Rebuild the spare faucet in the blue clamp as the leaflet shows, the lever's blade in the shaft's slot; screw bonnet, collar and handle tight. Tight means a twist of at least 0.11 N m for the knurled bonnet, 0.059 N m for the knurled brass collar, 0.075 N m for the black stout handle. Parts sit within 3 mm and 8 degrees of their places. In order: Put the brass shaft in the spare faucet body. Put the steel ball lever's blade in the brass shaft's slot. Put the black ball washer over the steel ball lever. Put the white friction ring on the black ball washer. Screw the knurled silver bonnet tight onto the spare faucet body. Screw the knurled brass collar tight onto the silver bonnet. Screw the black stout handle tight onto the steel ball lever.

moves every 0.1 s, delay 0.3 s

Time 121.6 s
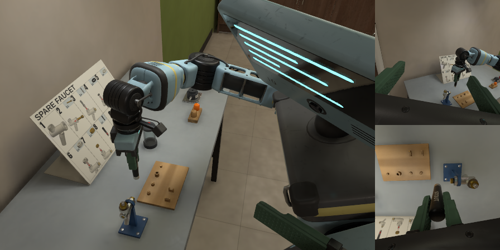C538 R462640388501600500505500400020e509600451 L507560289428508569570514570110e535627224

R493504475500479500500
R496506485500489501500
R498505492
hold
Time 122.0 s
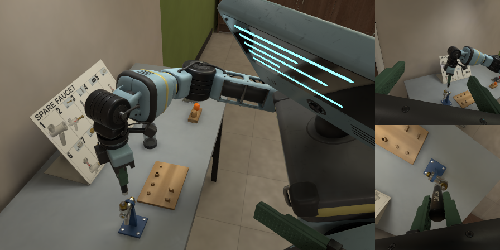C538 R458638372501600500554500416020e505598433 L507560289428508569570514571110e535627224

hold
R500500500
hold
hold
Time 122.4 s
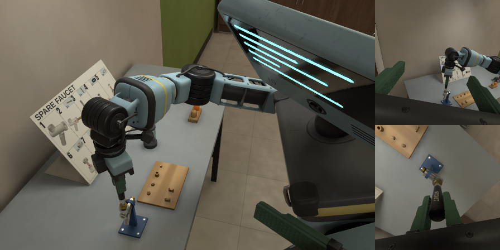C538 R457639369500600500559500419020e504599429 L507560289428508569570514570110e535627224

R500501500500498500500
R500501500500497499500
R500503500500497499500
R500504500500497500500
R499505500
R499505501
